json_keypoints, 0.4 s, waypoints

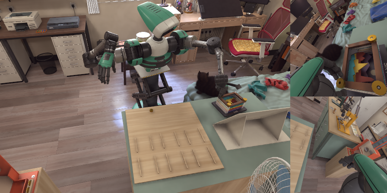R 327 -449 309, 0 0 -100, 76 -65 0, 96, tips 15 -12 123, 21 106 124, 4 106 125, -13 107 122, -28 104 102. L 574 241 102, 0 1 -100, 49 -87 0, 29, tips 15 -25 124, 24 -69 125, 6 -69 125, -10 -40 65, -22 -39 59. Base. Camera 1212 -638 925, -68 32 -66, 42 91 0
{"right": {"points": [326.9, -449.4, 428.9, 282.8, -411.4, 309.0, 370.9, -486.8, 308.7], "thumb": [15.0, -12.1, 123.1], "index": [21.1, 105.7, 124.2], "middle": [4.0, 106.3, 125.3], "ring": [-12.5, 106.7, 121.6], "little": [-28.1, 104.4, 102.2]}, "left": {"points": [574.3, 240.7, 221.8, 586.3, 220.0, 101.7, 562.5, 262.6, 102.0], "thumb": [14.8, -25.0, 124.2], "index": [24.0, -68.6, 125.5], "middle": [6.5, -69.1, 125.4], "ring": [-10.1, -39.8, 65.5], "little": [-21.6, -38.8, 59.2]}, "base": [0.0, 0.0, 0.000]}

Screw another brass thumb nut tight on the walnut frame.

{"right": {"points": [327.0, -449.5, 428.8, 282.9, -411.5, 308.9, 371.0, -486.9, 308.7], "thumb": [14.9, -12.0, 123.1], "middle": [3.9, 106.3, 125.3]}, "left": {"points": [574.4, 240.7, 221.3, 583.8, 224.0, 101.2, 565.1, 258.7, 101.4], "thumb": [14.8, -29.0, 124.2], "index": [23.9, -63.6, 125.5], "middle": [6.5, -64.1, 125.4], "ring": [-10.2, -39.9, 65.1], "little": [-21.2, -38.8, 59.1]}, "base": [-0.1, -0.1, 0.000]}
